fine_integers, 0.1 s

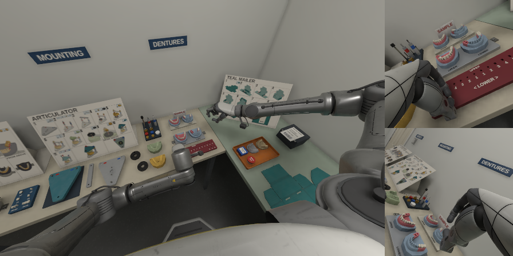R 622 -233 1020, 33 40 -85, 54 66 52, 6, tips 17 35 123, 19 66 124, 7 47 80, -10 44 71. L 508 -50 853, 5 -13 -99, -98 -22 -2, 0, tips 18 -41 122, 19 -61 124, 7 -47 76, -11 -44 68. Base. Head -12 48. Camera 132 -19 1526, 65 -14 -75, -21 -98 0
62151,-23347,101958,9643,26931,7593,555,1705,3498,12283,1869,6630,12401,661,4716,8021,-1038,4376,7148,50763,-4978,85350,23954,-19183,1834,0,1810,-4092,12190,1891,-6114,12383,726,-4688,7594,-1076,-4370,6797,0,0,0,-2161,8426

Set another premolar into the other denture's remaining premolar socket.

62139,-23344,101963,9640,26927,7589,493,1652,3439,12286,1867,6628,12386,656,4738,8039,-1037,4377,7156,50798,-4958,85670,23941,-19223,1826,55,1801,-4258,12135,1943,-6046,12348,714,-4683,7621,-1078,-4371,6845,-5,-3,2,-2164,8425
